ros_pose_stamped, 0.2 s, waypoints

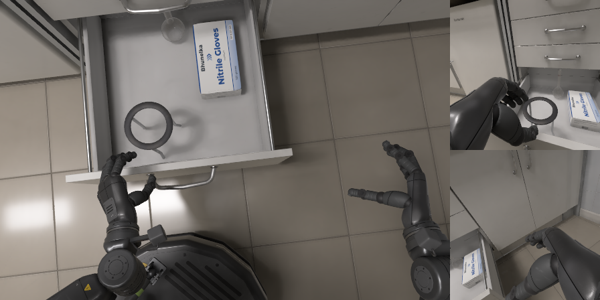R 603 -61 541, 0 78 -63, 100 -1 -2, 96, tips 15 -12 123, 21 106 124, 4 106 125, -13 107 122, -28 104 102. L 315 312 487, 61 13 -78, -17 -94 -29, 50, tips 15 -15 124, 21 -79 126, 4 -80 125, -12 -81 122, -27 -83 109. Camera 395 133 1256, 8 8 -99, 62 -79 -1
right_pose: {position: {x: 0.6031, y: -0.0608, z: 0.5405}, orientation: {x: -0.645, y: -0.632, z: -0.299, w: 0.308}}
right_gripper: {position: 0.0960}
right_thumb: {thumb_x: 0.0149, thumb_y: -0.0120, thumb_z: 0.1231}
right_index: {index_x: 0.0211, index_y: 0.1056, index_z: 0.1242}
right_middle: {middle_x: 0.0039, middle_y: 0.1063, middle_z: 0.1253}
right_ring: {ring_x: -0.0126, ring_y: 0.1067, ring_z: 0.1216}
right_little: {little_x: -0.0281, little_y: 0.1043, little_z: 0.1022}
left_pose: {position: {x: 0.3154, y: 0.3121, z: 0.4872}, orientation: {x: -0.935, y: 0.129, z: -0.311, w: 0.111}}
left_gripper: {position: 0.0495}
left_thumb: {thumb_x: 0.0151, thumb_y: -0.0153, thumb_z: 0.1242}
left_index: {index_x: 0.0210, index_y: -0.0794, index_z: 0.1255}
left_middle: {middle_x: 0.0040, middle_y: -0.0801, middle_z: 0.1253}
left_ring: {ring_x: -0.0124, ring_y: -0.0811, ring_z: 0.1216}
left_little: {little_x: -0.0275, little_y: -0.0829, little_z: 0.1090}

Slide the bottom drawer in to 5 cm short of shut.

right_pose: {position: {x: 0.6033, y: -0.0602, z: 0.5408}, orientation: {x: -0.645, y: -0.632, z: -0.300, w: 0.307}}
left_pose: {position: {x: 0.3115, y: 0.2802, z: 0.4690}, orientation: {x: -0.927, y: 0.202, z: -0.283, w: 0.142}}
left_gripper: {position: 0.0511}
left_thumb: {thumb_x: 0.0151, thumb_y: -0.0135, thumb_z: 0.1243}
left_index: {index_x: 0.0210, index_y: -0.0808, index_z: 0.1256}
left_middle: {middle_x: 0.0040, middle_y: -0.0806, middle_z: 0.1254}
left_ring: {ring_x: -0.0125, ring_y: -0.0812, ring_z: 0.1216}
